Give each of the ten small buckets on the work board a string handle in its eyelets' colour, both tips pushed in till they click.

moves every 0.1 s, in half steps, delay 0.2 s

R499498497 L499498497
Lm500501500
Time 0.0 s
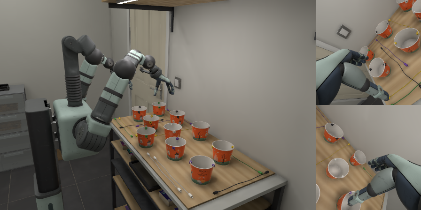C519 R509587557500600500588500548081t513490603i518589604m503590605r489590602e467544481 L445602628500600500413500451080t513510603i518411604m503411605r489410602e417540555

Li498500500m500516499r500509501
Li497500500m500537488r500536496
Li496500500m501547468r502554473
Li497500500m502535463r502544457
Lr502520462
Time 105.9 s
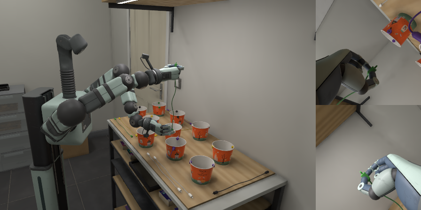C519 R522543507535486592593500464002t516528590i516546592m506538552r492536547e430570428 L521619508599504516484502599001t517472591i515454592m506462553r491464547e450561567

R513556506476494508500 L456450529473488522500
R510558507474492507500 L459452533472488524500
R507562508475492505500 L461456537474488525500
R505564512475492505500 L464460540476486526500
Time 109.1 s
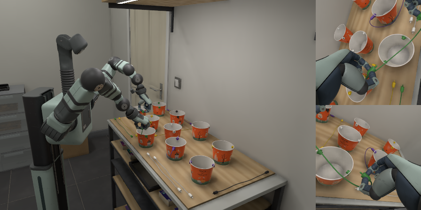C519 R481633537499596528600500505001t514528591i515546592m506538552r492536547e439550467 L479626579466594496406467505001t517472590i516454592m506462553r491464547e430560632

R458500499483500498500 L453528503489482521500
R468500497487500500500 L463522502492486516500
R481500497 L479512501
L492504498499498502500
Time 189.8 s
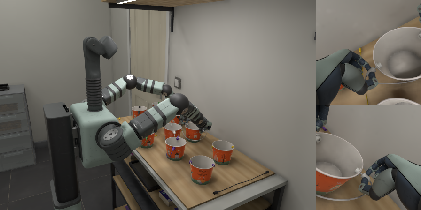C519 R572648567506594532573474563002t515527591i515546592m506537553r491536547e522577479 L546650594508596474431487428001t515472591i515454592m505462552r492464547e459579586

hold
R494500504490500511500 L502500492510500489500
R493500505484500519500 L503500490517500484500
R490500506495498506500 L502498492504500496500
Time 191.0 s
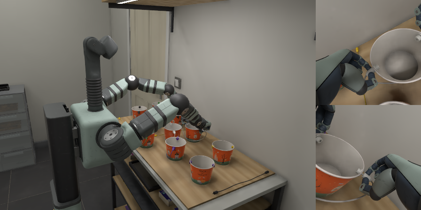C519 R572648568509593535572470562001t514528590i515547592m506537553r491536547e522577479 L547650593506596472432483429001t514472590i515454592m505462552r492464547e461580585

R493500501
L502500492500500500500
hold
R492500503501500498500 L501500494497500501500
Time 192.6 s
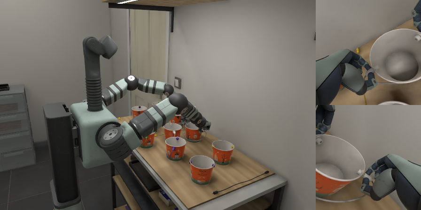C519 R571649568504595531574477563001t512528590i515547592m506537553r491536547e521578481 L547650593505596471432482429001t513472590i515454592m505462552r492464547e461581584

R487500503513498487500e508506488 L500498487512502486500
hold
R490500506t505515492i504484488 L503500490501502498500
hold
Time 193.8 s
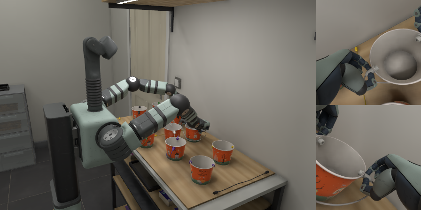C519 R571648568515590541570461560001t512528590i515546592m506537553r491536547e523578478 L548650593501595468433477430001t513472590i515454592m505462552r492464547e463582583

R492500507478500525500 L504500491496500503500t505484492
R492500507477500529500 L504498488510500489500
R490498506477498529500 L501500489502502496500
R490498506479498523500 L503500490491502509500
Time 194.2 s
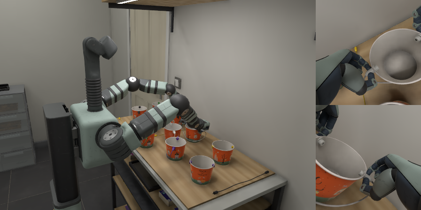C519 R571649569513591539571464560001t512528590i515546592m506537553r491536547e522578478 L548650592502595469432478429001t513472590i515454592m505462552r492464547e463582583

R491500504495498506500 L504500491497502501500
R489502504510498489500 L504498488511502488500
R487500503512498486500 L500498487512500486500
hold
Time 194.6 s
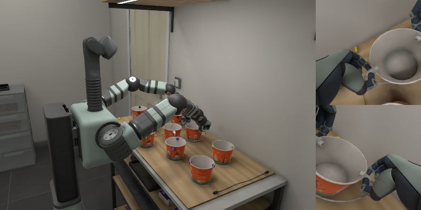C519 R571648569499596527575483563001t512528590i515546592m506537553r491536547e521579481 L548650592502595468433478430001t513472590i515454592m505462552r492464547e463582583

Rt506515492
hold
hold
hold
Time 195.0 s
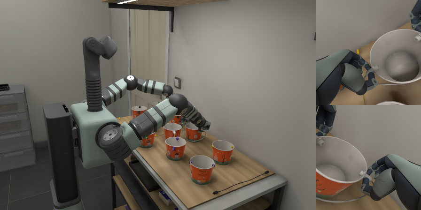C519 R571649569506594533574474562001t513528590i515546592m506537553r491536547e521578480 L548650592509596474431487428001t514472590i515454592m505462552r492464547e460581585

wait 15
Lt506484492
hold
hold
hold
R491500504502494501500 L502498492500506500500
R493498501502490501500 L500498496500508500500
R496500500500488500500 L499498497500508500500
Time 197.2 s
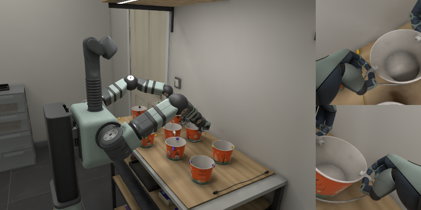C519 R571649569506594533574474562001t514528590i516546592m506537553r491536547e521578480 L548650592509596474431487428001t514472590i515454592m505462552r492464547e460581585

R500500500500490500500 L501498498501508498500
R513500506 L515498505
R526498515 L529498513
R535498520500498500500 L539498515
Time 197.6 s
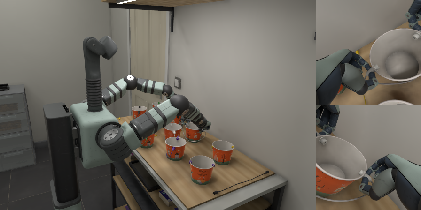C519 R571649568504594533569473567001t515528590i516546592m506537553r491536547e523579479 L548650593507596473427487432001t516472591i516454592m505462552r492464547e459581586

R533500519 L538500514
R517498511 L521498506
R503498504 L505498498
hold
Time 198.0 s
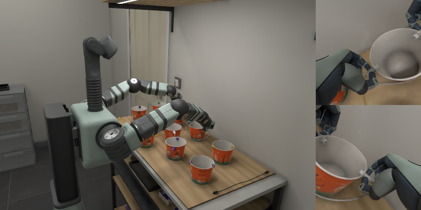C519 R578649572503594533568474568001t515528590i516546592m506537553r491536547e523585482 L555650596507596473427487433001t516472591i516454592m505462552r492464547e465584581

hold
hold
Rt504514493i504486489 Lt503485493i504515489
Rt503511496i503489493 L500498496
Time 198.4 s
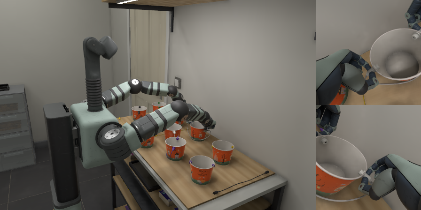C519 R579649572503594533568473568001t515528590i516546592m506537553r491536547e523586483 L556650597507596473427487433001t516472591i516454592m505462552r492464547e466585580

Rt501504499i501496498 Lt503486493i503514490
Rt500499500i500501500 Li503513490
Lt503487494
Rt500499500
Rt500499500i500501500
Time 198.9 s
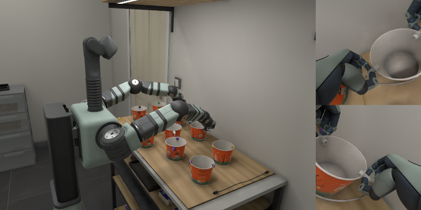C519 R579649572503594534568473568003t515527590i515547592m506537553r491536547e523586483 L556650597507596473427487433001t516472591i516454592m505462552r492464547e466585580

Rt500497500i499503500
Rt500493501i499509500m500499503r500499502
Rt500491501i499512499m500499506r500498505
Rt500496500i499511499m500499506r501498506
Rt499500500i499507499m499500505
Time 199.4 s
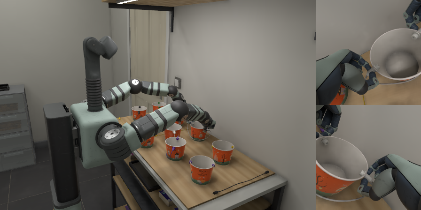C519 R579649573503594534568474568009t515523591i515551592m506537553r491536547e523586483 L556650597507596473427487433001t517472591i516454592m505462552r492464547e467585580

Rt500503499i499500500m499500504r500500504 Lt501487494i503513491
Ri500497501
Rt500501500
Ri501498500
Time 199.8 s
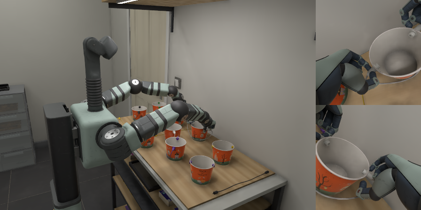C519 R579649573503594534568474568017t514520591i514562591m505536560r492534554e523586483 L556650596507596473427487433001t517472591i516454592m505462552r492464547e467585580

Ri500499500
Ri500499500
hold
R497496496
hold
R498492495
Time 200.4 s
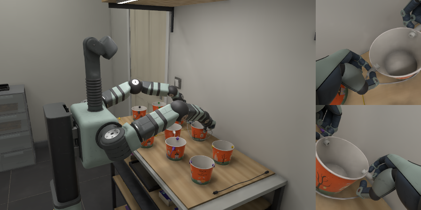C519 R579649573503594534568473568014t514521591i514558592m505536562r491534555e523586483 L556650596507596473427487433001t517472591i516454592m505462552r492464547e467585580

R498478490
R502458483
R510444476499500502500
R515438465499502502500
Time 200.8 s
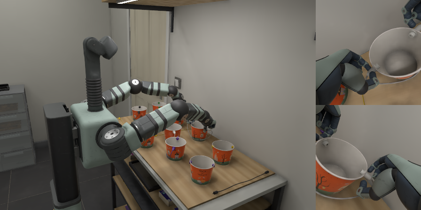C519 R579647572503594534568473568014t514521591i514558592m505536562r491534555e523585482 L556650596507596473427487433001t517472591i516454592m505462552r492464547e467585580

R510440440496504503500
R498446416496508504500
R488450400495510506500
R480458398492510507500e493442420
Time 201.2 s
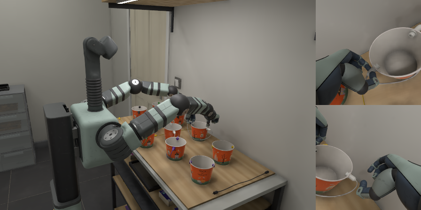C519 R581635565502595532569475568014t514521591i514558592m505536562r491534555e523576476 L556650597507596473427487433001t517472591i516454592m505462552r492464547e467585580

R478462397492510507500
R477462399492510507500
R480460398492510507500 Lt500487494
R480460398492510507500
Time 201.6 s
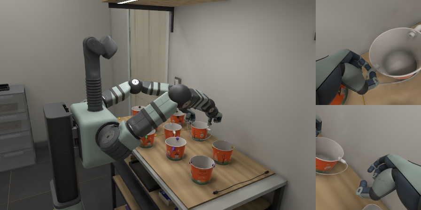C519 R578626544500596528575481563014t514521591i514558592m505536562r491534555e521562458 L556650596507596473427487433001t517472591i516454592m505462552r492464547e467585580

R477460399492510507500
R477462399492510507500
R479462400492510507500
R479460400492508507500
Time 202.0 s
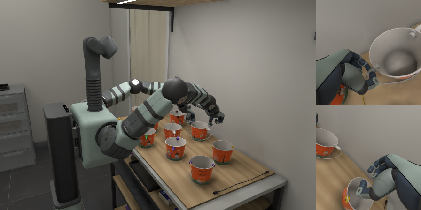C519 R574619525498597524580487559014t514521591i514558592m505536562r491534555e514553441 L556650596507596473427487433001t517472591i516454592m505462552r492464547e467585580

R478460402492508507500
R481464405494510508500
R483470422495508506500
R487476442496506504500
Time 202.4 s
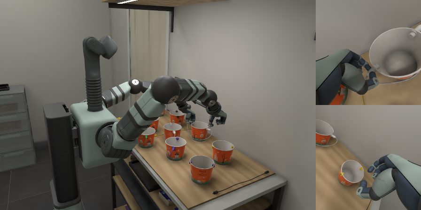C519 R570610501494598518585495553014t514521591i514558592m505536562r491534555e505548426 L556650596507596473427487433001t517472591i516454592m505462552r492464547e467585580

R491486469496504503500
hold
R497498501
hold
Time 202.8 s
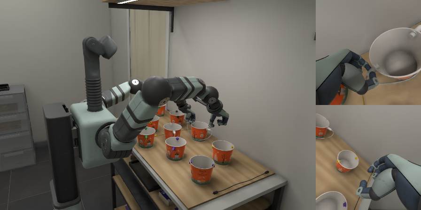C519 R567605488491598516587500549014t514521591i514558592m505536562r491534555e499547418 L556650596507596474427487433001t517472591i516454592m505462552r492464547e467585580

hold
hold
R496498500
R495498502
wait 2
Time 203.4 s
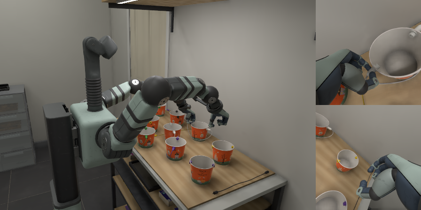C519 R567605488491598516587500549014t514521591i514558592m505536562r491534555e499547418 L556650596507596474427487433001t517472591i516454592m505462552r492464547e467585580

hold
L493498496500492500500t499487494
L488498492500482500500
L486498488500476500500e504502497
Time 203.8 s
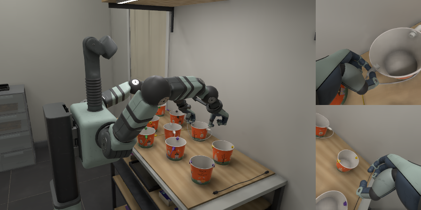C519 R567605488491598516587500549014t514521591i514558592m505536562r491534555e499547418 L556650596508596474427487433001t517472591i516454592m505462552r492464547e467585580

L486500488500474500500
L486500488500474500500
L487498487500474500500
L489500486500476500500
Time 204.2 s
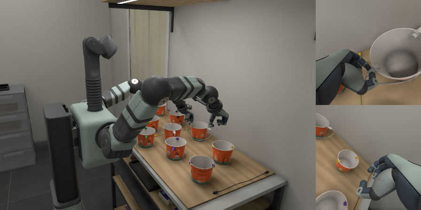C519 R567605488491598516587500549014t514521591i514558592m505536562r491534555e499547418 L554650594512596475440487421001t515472591i515454592m505462552r492464547e467584580

L490500488500478500500
hold
L495500497500496500500
hold
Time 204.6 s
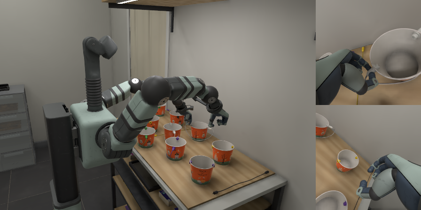C519 R567605488491598516587500549014t514521591i514558592m505536562r491534555e499547418 L552650592516596478454487412001t515472591i515454592m505462552r492464547e468583578

hold
Lt500490495i502511492
Lt500496498i501504497
Lt500501500i499500500
L497498501i499499500
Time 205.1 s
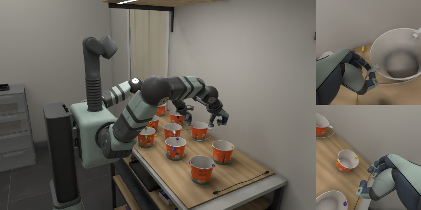C519 R567605488491598516587500549014t514521591i514558592m505536562r491534555e499547418 L552650592516596478455487412001t515472591i516454592m505462552r492464547e468583578

Lt500501500
Lt500501500i500499500
Lt500503500i499497500
Lt500506500i499492499m500501502r500501502
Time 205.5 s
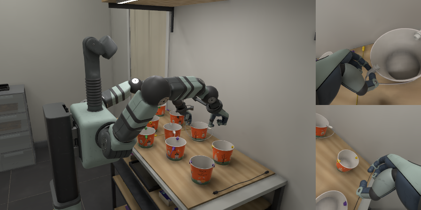C519 R567605488491598516587500549014t514521591i514558592m505536562r491534555e499547418 L552650592516596478455487412004t515474591i515453592m505462552r492464547e468583578

Lt499508500i499490499m500501506r500501504
Lt499504500m500501507r500500505
Lt499500500i500497500m500501506r500501505
Lt500498500m500500504r500501504
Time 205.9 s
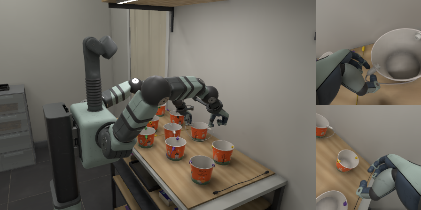C519 R567605488491598516587500549014t514521591i514558592m505536562r491534555e499547418 L552650592516596478455487412012t515480591i515445592m505463555r492465548e468583578

Lr500501503
Lm500499502r500500502
hold
Lm500500501r500500501
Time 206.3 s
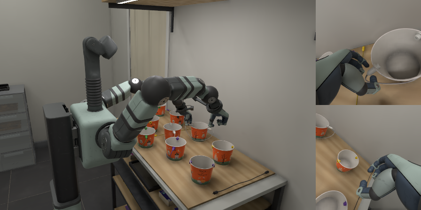C519 R567605488491598516587500549014t514521591i514558592m505536562r491534555e499547418 L552650592516596478455487412014t514480591i514442592m505463562r492466555e468583578

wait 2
L496494500
L492480503
L489464508
L484454510
L478452509
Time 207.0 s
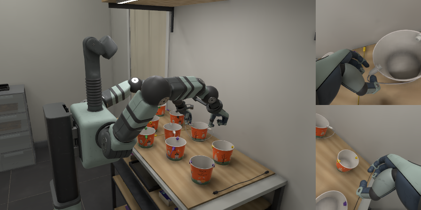C519 R567605488491598516587500549014t514521591i514558592m505536562r491534555e499547418 L552648592516596478455487412014t514479591i515442592m505463563r492466555e467582578

L474454507
L476458508
L484472505
hold
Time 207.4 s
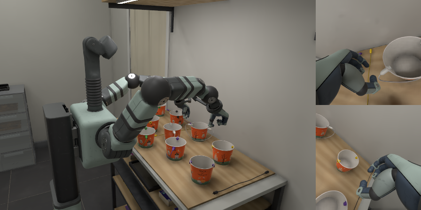C519 R567605488491598516587500549014t514521591i514558592m505536562r491534555e499547418 L548638594516596478454487412014t514479591i515442592m505463563r492466555e463577579

L496498500
hold
hold
R496506494500490500500
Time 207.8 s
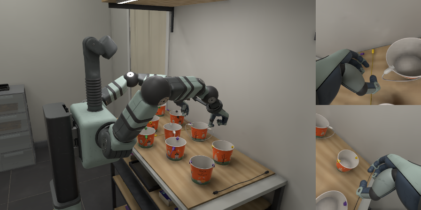C519 R567605488491598516587500549014t514521591i514558592m505536562r491534555e499547418 L547636594516596478455487412014t514479591i515442592m505463563r492466555e462574580

R498516486500480500500
R502524479500470500500
R501528476500464500500
R502530474500462500500 L498500499
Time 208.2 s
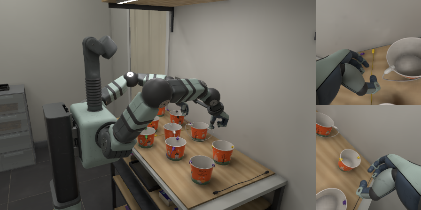C519 R567608486490598515582500557014t514521591i514558592m505536562r491534555e500549416 L546636595516596478455487412014t514479591i515442592m505463563r492466555e461574580

R502530474500462500500
R499528475500462500500
R499530475500462500500
R499530475500462500500
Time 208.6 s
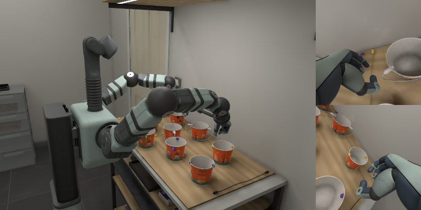C519 R568613481487598512566500575014t514521591i514558592m505536562r491534555e504554412 L547636594516596478455487412014t514479591i515442592m505463563r492466555e462574580

R501530476500462500500
R499530475500462500500
R499530475500462500500
R499530475500460500500
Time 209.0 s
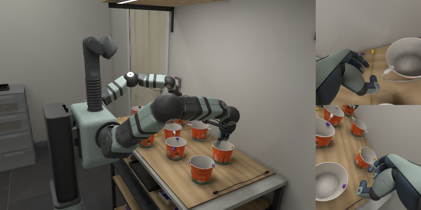C519 R568620476484598508543500590014t514521591i514558592m505536562r491534555e508558410 L547636594516596478455487412014t514479591i515442592m505463563r492466555e462574580

R501528476500460500500
R501528476500462500500
R501530476500462500500
R499530475500462500500
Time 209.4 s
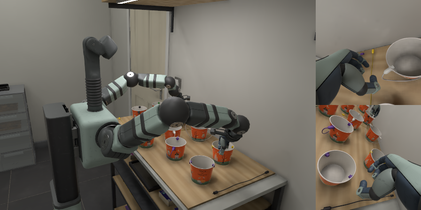C519 R569628469482598502511500599014t514521591i514558592m505536562r491534555e513562412 L547636594516596478455487412014t514479591i515442592m505463563r492466555e461574580

R499530475501462498500
R499530475501462498500
R499528475498462499500
R499528475498462499500
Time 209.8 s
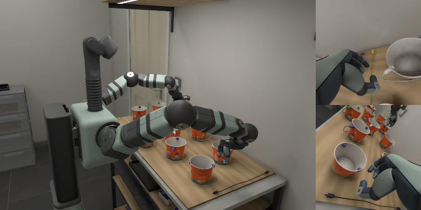C519 R570633465483599498487500599014t514521591i514558592m505536562r491534555e518565417 L547636594516596478455487412014t514479591i515442592m505463563r492466555e461574580

R498528477500464500500
R498524481500470500500
R498516486500478500500
R497508492500488500500
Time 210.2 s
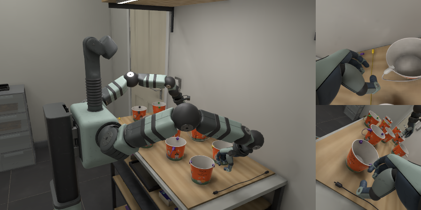C519 R571641458485599493458500591014t514521591i514558592m505536562r491534555e523569422 L547636594516596478455487412014t514479591i515442592m505463563r492466555e461574580

hold
hold
hold
R492518489
R487542478498502499500
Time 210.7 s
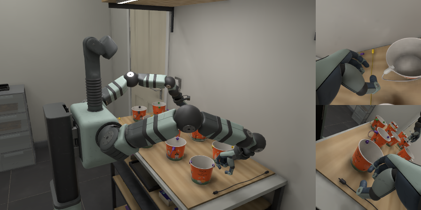C519 R571643457485599492451500587014t514521591i514558592m505536562r491534555e525571424 L547636594516596478455487412014t514479591i515442592m505463563r492466555e461574580

R481566475498504499500
R479578483500504500500
R480578499
R484568510
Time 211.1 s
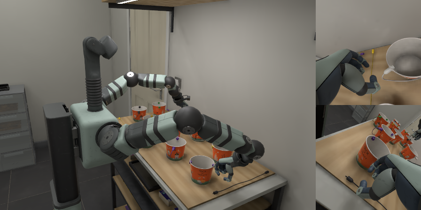C519 R569651453485599491452501588014t514521591i514558592m505536562r491534555e526573423 L547636594516596478455487412014t514479591i515442592m505463563r492466555e461574580

R489550512
R494534508
R496516503
hold
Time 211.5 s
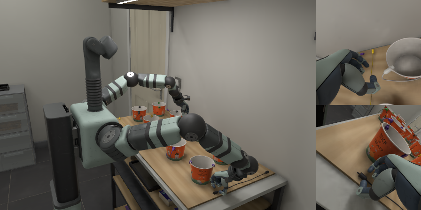C519 R566665454484598492453500588014t514521591i514558592m505536562r491534555e529579423 L547636594516596478455487412014t514479591i515442592m505463563r492466555e461574580

R497498501
hold
hold
hold
R496498500
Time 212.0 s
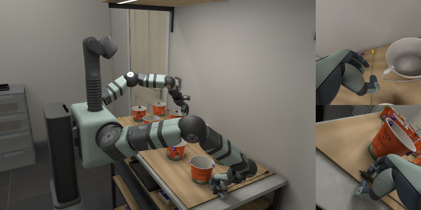C519 R566668454485598492453500588014t514521591i514558592m505536562r491534555e529580424 L547636594516596478455487412014t514479591i515442592m505463563r492466555e461574580

R496500500t500501500i500498500
Rt500505500i500495500
hold
Ri501495500
Ri501495500
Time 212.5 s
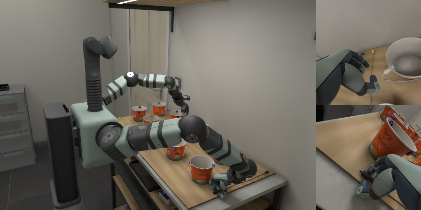C519 R566668454485598492453500588010t514523591i514555592m505536562r491534555e529580424 L547636594516596478455487412014t514479591i515442592m505463563r492466555e461574580

Rt500502500i501494500
Ri500494500
Rt500503500i500494500
Rt500499499i500499499
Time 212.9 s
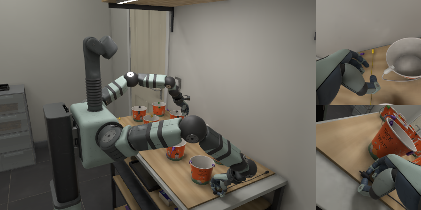C519 R566668454485598492453500588005t514526591i515550592m505536562r491534555e529580424 L547636594516596478455487412014t514479591i515442592m505463563r492466555e461574580

Rt501503497i501496496r500500499
Rt501508495i502492494m500500498r500500497
Rt501511495i502490494m500500497
R496496500t501509496 L496498498
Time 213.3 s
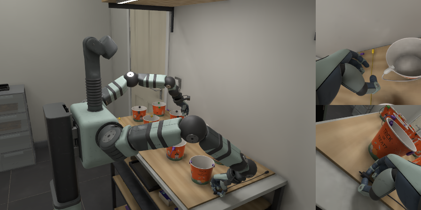C519 R566668454485598492453500588002t515527590i516547591m505536562r491534555e529580424 L547636594516596478455487412014t514479591i515442592m505463563r492466555e461574580

R496486498t501510496i501490495m501500497r500500498 L499492493506506501500
R499472497r500500498 L501484485515514501500
R503446490m500500497r500500498 L503478477521520502500
R505424482t502511495r500500498 L505474473526522502500
